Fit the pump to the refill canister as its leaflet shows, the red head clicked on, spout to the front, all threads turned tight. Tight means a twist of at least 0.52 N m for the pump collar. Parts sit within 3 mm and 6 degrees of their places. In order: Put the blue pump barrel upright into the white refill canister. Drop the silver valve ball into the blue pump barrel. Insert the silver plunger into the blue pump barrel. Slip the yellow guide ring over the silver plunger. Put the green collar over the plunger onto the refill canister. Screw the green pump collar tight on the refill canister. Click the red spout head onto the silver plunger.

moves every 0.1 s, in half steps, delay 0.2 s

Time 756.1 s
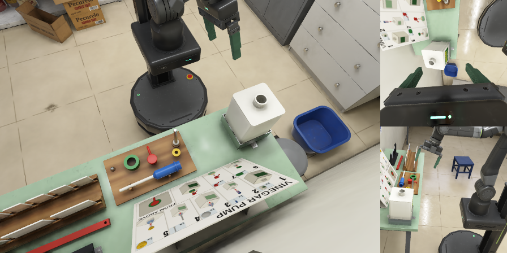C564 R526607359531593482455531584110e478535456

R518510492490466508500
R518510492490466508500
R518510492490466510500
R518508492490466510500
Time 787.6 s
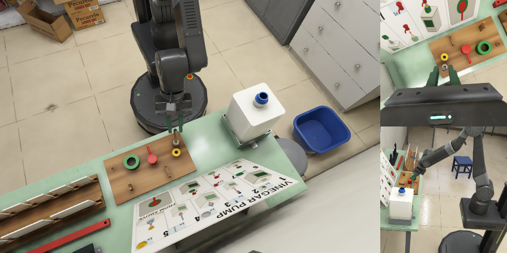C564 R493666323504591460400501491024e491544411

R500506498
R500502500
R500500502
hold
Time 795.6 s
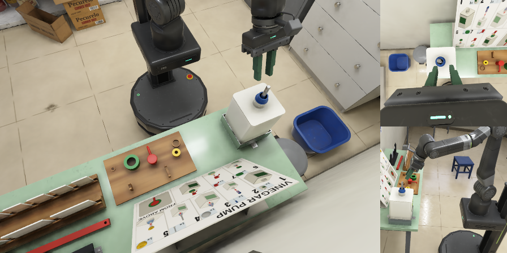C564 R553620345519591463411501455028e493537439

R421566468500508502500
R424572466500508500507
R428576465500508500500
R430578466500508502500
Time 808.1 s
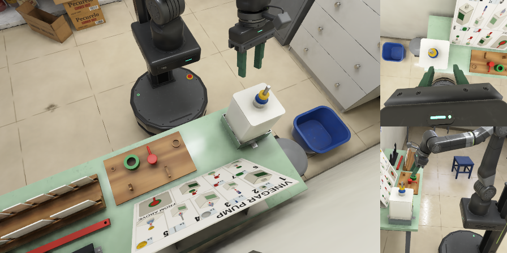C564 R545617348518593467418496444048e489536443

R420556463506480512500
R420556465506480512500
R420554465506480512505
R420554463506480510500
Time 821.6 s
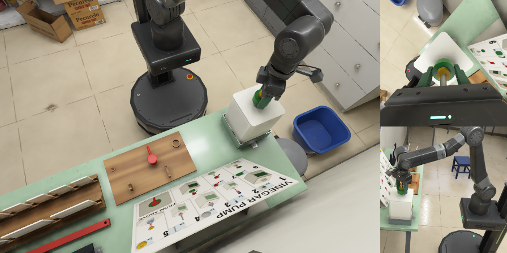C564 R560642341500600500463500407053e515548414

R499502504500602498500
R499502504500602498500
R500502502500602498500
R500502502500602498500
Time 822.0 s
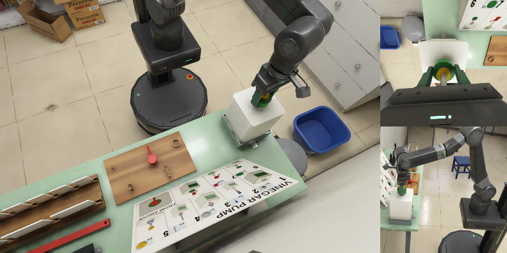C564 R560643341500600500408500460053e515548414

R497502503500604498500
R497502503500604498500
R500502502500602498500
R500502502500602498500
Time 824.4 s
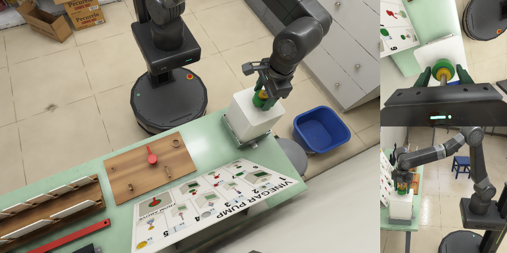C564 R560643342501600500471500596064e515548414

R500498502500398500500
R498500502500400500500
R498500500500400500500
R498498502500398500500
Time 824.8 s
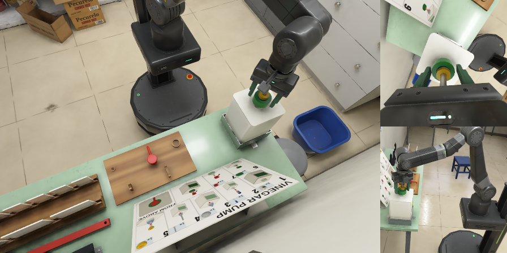C564 R560643342501600500412501547064e515548414

R498498502500398500500
R500498502498398500500
R500498502498398500500
R498498502500398502500
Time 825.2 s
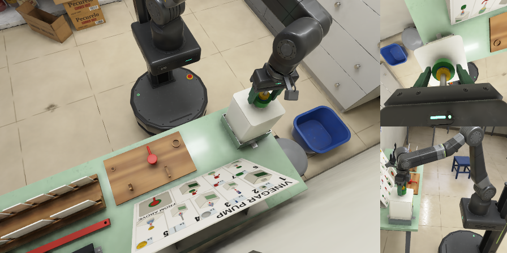C564 R560643342501600501402501481064e515548414

R498498502500400502500
R500500502500400500500
R498498502500398500500
R498498500498398500500
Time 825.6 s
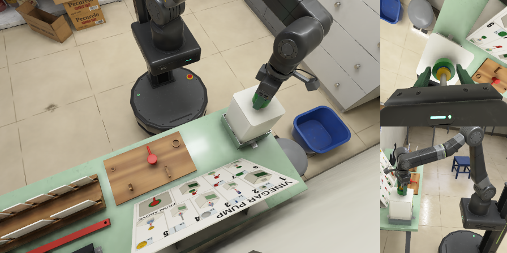C564 R560643342500600500452500412064e515548414

R498498500498398500500
R500498502500398500500
R500498502500398500500
R498500502500400500500
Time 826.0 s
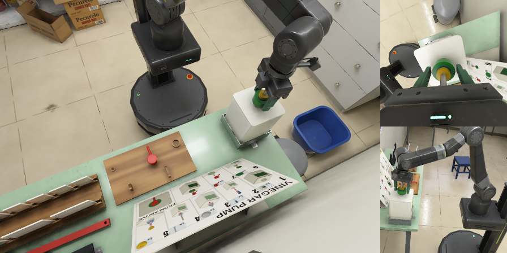C564 R560643341500600500518500402064e515548414

R498498502498400500500
R498498502498398500500
R500498502500398500500
R500500502500398500500
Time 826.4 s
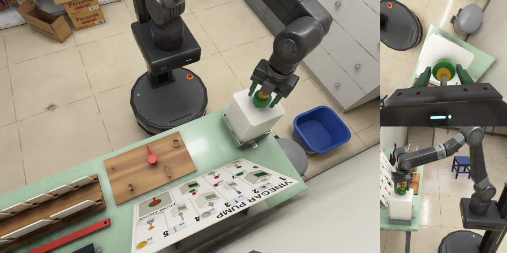C564 R560643341500600500587499451064e515548414

R498498500500398500500
R498498502498406500500
R498498502498442500500
R500498502500480500500
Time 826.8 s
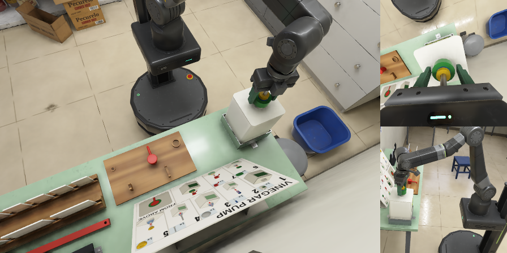C564 R560643342501600500598499518064e515548414

hold
R498500502500502500460
R498498502500502500460
R498498502500500500460
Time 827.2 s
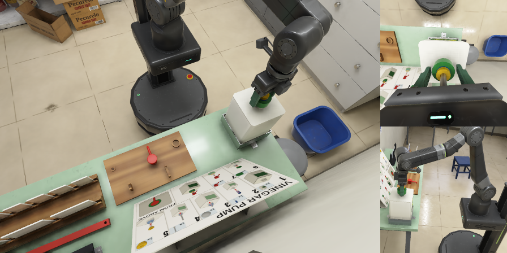C564 R560643341501600500586500551064e515548414

hold
hold
R500498502500500500460
R500498502500500500490
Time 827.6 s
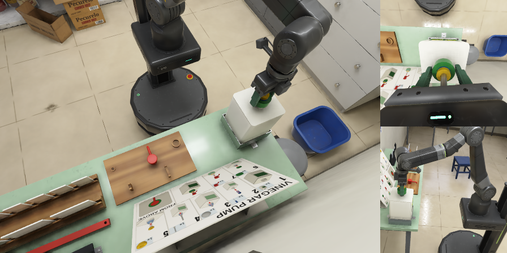C564 R560643342501600500586500551052e515548414

R498498502500500500490
R498498502500500500490
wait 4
R498498502500544500500
R498500502500588498500
R500500502500600498500
R500500502500600500500
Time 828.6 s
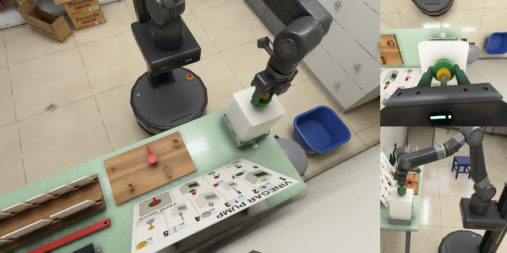C564 R560643342500600500592500539052e515548414

R500500502500602500500
R498500502500602498500
R498500502500602498500
R498500502500602498500
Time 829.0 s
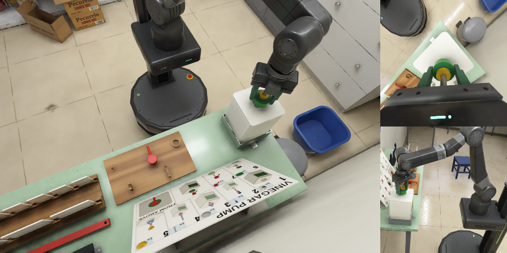C564 R560643342500600500593500463052e515548414

R500500502500602498500
R500500502500602498500
R498500502500602498500
R498500502500602498500
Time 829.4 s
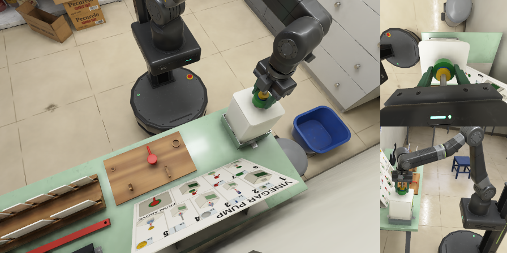C564 R560643342500600500549500413052e515548414

R498500502500602498500
R500500502500602498500
R500500502500602498500
R500500502500602498500
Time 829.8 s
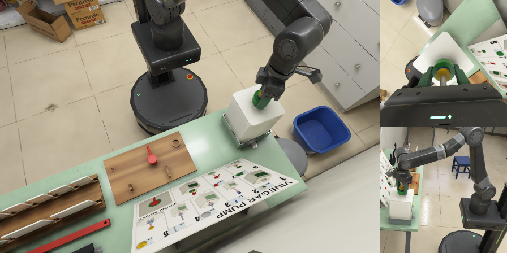C564 R560643342500600500464500407052e515548414

R500500502500602498500
R500500502500602498500
R500500502500602498500
R500500502500602498500
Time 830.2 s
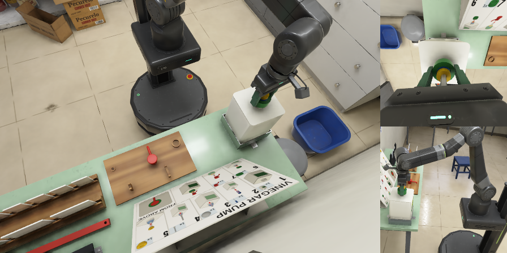C564 R560644342500600500409500460052e515548414

R500500502500602498500
R500500502500602498500
R500500502500602498500
R500500502500602498500
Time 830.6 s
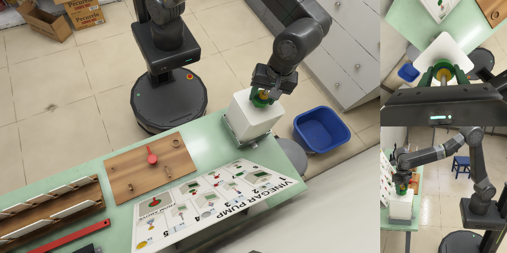C564 R560644342500600501404500527052e515548414

R500500502500602498500
R500500502500602498500
R500500502500602500500
R500500502500602500500
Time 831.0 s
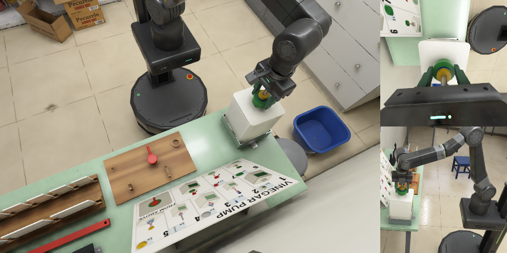C564 R560644341500600501459500591052e515548414

R500500502500602498500
R500500502500594498512
R500498502500558500500
hold
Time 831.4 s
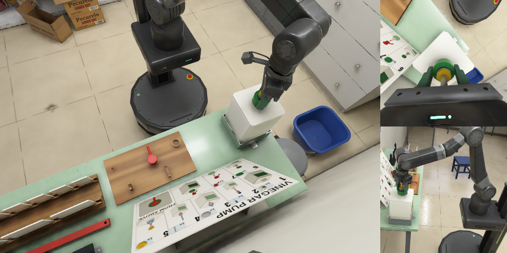C564 R560644342501600500535499593052e515548414

hold
hold
hold
R498500502500494500500
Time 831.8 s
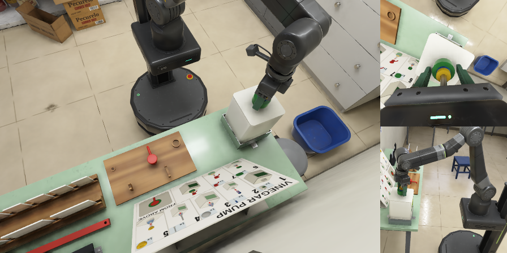C564 R560644342501600500558500581064e515548414

R498500502500458500500
R498498502498418500500
R500498500498402500500
R500498502500398500500
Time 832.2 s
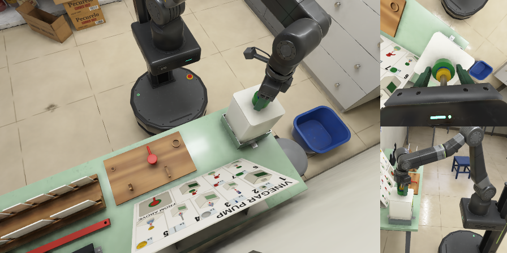C564 R560644342501600500538500592064e515548414

R498500502500398500500
R498498502500398500500
R498498502500398500500
R500498502500398500500
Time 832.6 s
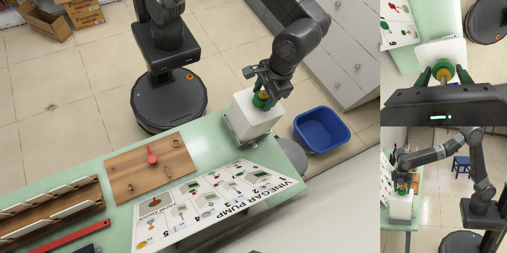C564 R560644342501600500462500593064e515548414

R498498502500400500500
R498498502498400500500
R498500500498398500500
R500500502500398500500
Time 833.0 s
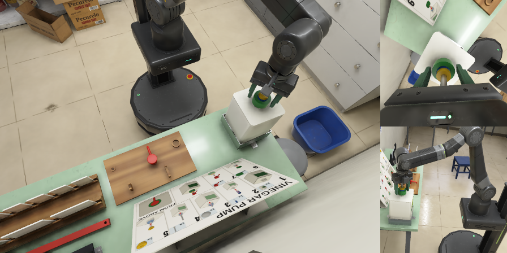C564 R560644342501600501408500539064e515548414

R500498502500398500500
R498498502500398500500
R498498502498398500500
R498498502498400500500
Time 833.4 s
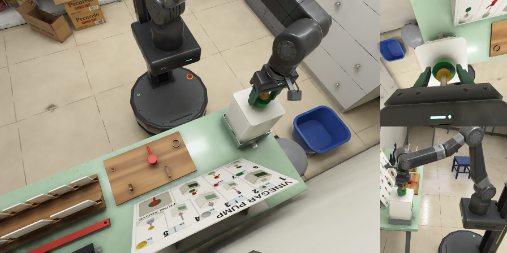C564 R560644342501600501407501462064e515548414

R498498502500400502500
R500500502500398502500
R500500500500398500500
R498498502498398500500
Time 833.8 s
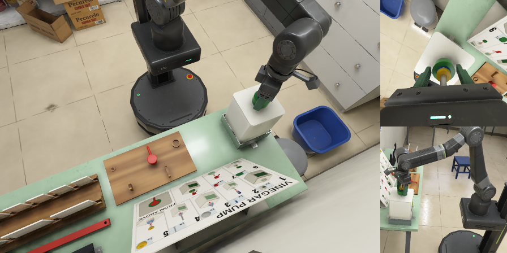C564 R560644342500600500460500408064e515548414

R498498502498398500500
R498498502500398500500
R498498502500400500500
R500498502500400500500
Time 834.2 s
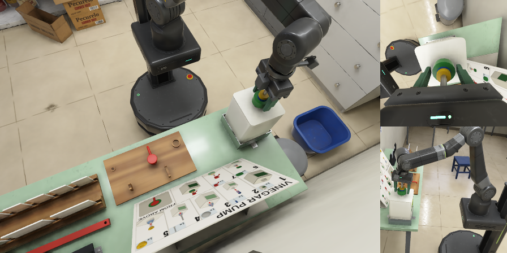C564 R560644342500600500537500407064e515548414

R500498502498398500500
R498500502498398500500
R498498502500398500500
R498498500500398500500
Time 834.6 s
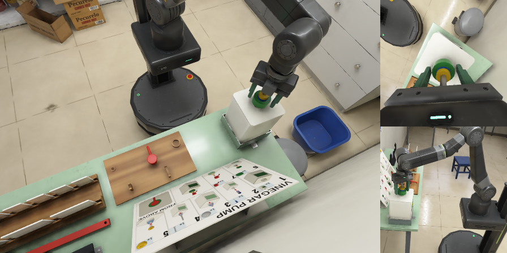C564 R560644342501600499592499460064e515548414

R500500502500398500500
R500498502498406500500
R498498502498442500500
hold
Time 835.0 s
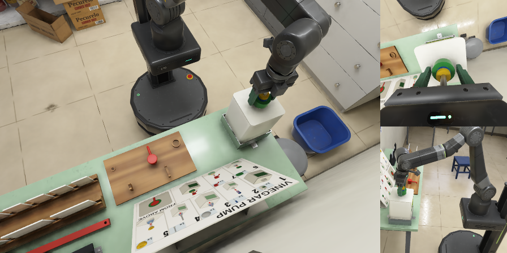C564 R560644342501600500593499536064e515548414

R498498502500498500500
R500498502500500500460
R500500502500500500460
R498500502500500500460
R498498502500502500460
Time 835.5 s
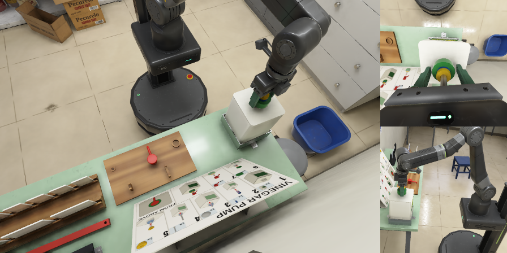C564 R560644342501600500586500551064e515548414

R500498502500502500490
R500498502500500500490
R500498502500500500490
hold
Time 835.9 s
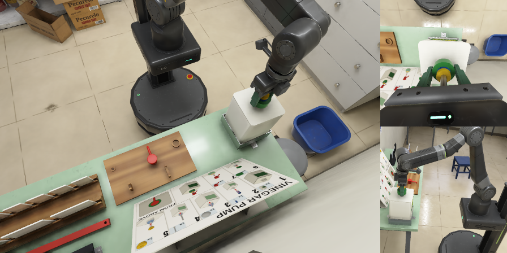C564 R560644342501600500586500550053e515548414

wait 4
R498498502500542500500
R498498502500584500500
R498498502500598498500
R498498502502598498500
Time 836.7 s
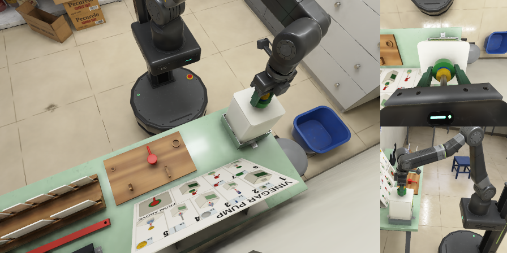C564 R560644342501600499592500539053e515548414

R500498502502600500500
R500498502500600500500
R500498502500598498500
R498498502502600498500
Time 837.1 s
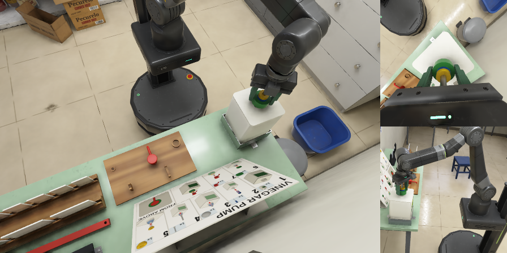C564 R560644342500600499597499474053e515548414

R498498502502600498500
R500498502500598498500
R500498502500600498500
R500498502500600498500
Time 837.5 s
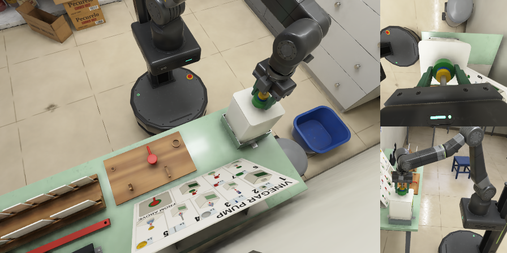C564 R560644342500600499544500410053e516548414

R498498502500598498500
R498498502500598498500
R500498502500600498500
R500500502500600498500
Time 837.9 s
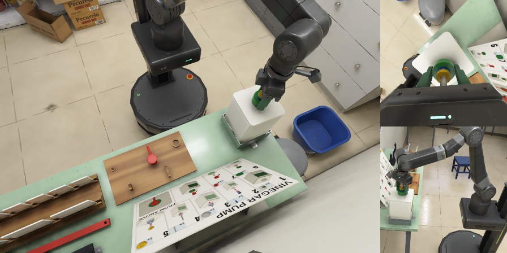C564 R560644342499600500470500405053e516548414

R500498502500600498500
R500498502500600498500
R500498502500598498500
R500500502500594498500
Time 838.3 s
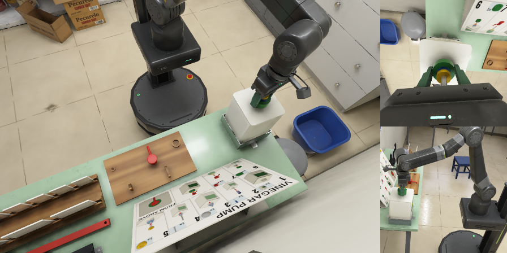C564 R560645342499600500412500452053e516549414

R500498502498574498500
R500498502498552498500
R500498502498530498500
hold
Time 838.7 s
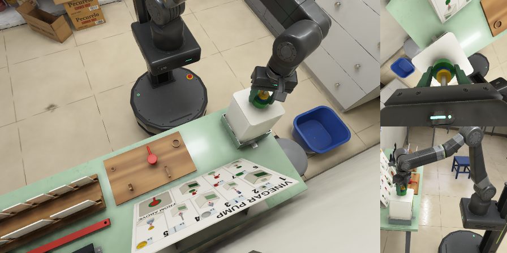C564 R560645342500600501401500516053e516549414

hold
R500498502498506498515
hold
hold
hold
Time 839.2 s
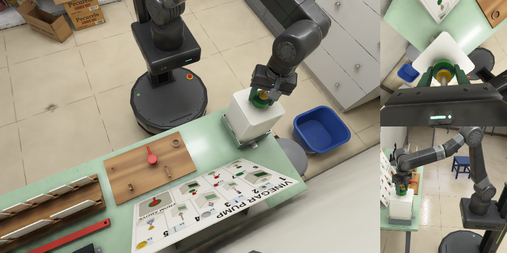C564 R560645342500600501404500527053e516549414

hold
hold
hold
hold
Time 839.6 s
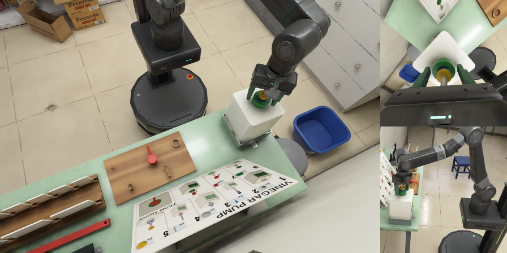C564 R560645342501600500404501529068e515548414

R498470502
R498438502
R496414501498496502500
R492404498498494502497
R477416493496492501500
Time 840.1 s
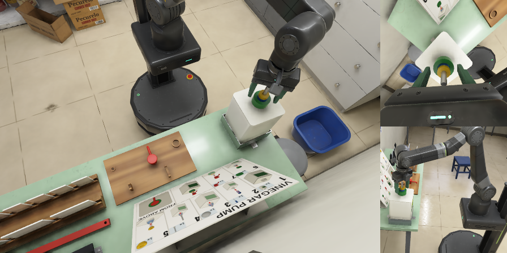C564 R560640342501600500404501529068e514547416

R458438486494490501500
R435466479493488503500
R418490473491486502500
R406508470491484502500
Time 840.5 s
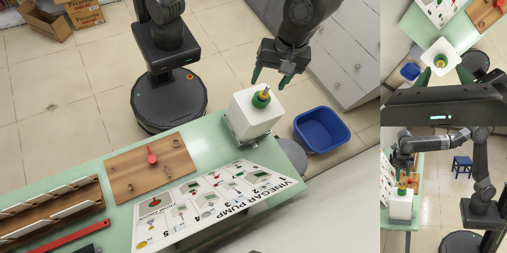C564 R557622340500600497403501524065e509544420

R400514469489484502496
R399518467489484502500
R399520467489484502500
R401520467489484502500
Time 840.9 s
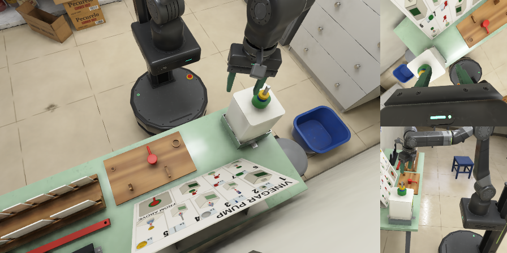C564 R536621333500599490401501512061e500541422

R400518469487484501496
R400520469487484501500
R401520467489484502500
R401518465490484500500
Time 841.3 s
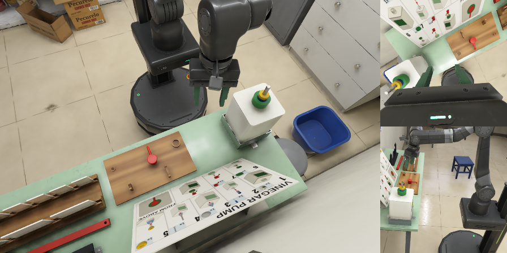C564 R513626325501598482400501499057e493540422

R401520467490484500497
R402522470488484499500
R407526469488484499500
R420542474490484500500
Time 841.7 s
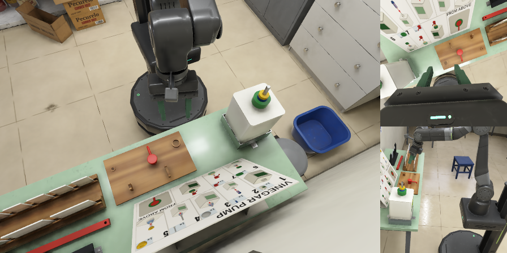C564 R491631317504597474401501486054e487541419

R437562480490484500497
R462580487490484498500
R483596494490484498500
R497602497490486498500
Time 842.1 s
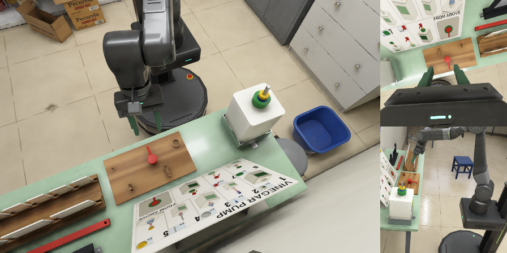C564 R475638312509594468403500475051e482543412

R502602500492488498500
R502602502494490499500
R502598502494494499500
R502578502
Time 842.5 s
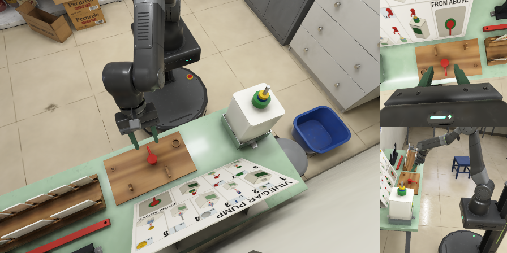C564 R471663310515592463407500463051e479548400

R502554502500498500500
R502526502
R500506502
hold
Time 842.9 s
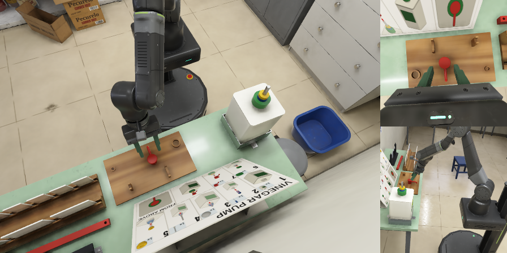C564 R471681310517591461408500460051e478555389

hold
R502498502
hold
R503498503
R503498503
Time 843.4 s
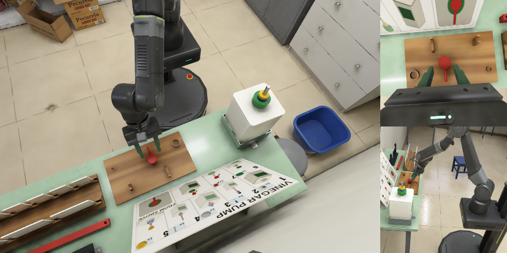C564 R471682310517591461408500460051e478556389

hold
hold
R501502494498502500500
R502508484
R504514482
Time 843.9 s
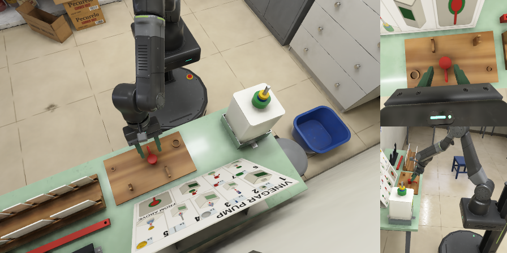C564 R471682310517591461408500460051e478556389

R505520489
R504522491498500500500
R504520491
R505512497
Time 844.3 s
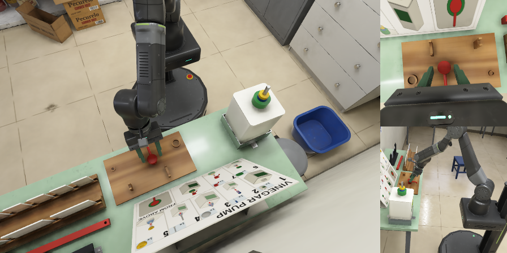C564 R472686306517590461408500461051e479559385

R502504500
hold
hold
R502498502500500500460
